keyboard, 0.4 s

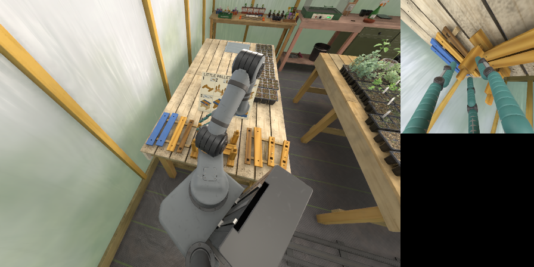R 9 691 553, -64 75 16, 73 66 -18, 57. Base. Camera 833, 0 81 58, 100 0 0

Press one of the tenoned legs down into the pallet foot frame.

> r68 q8 l12
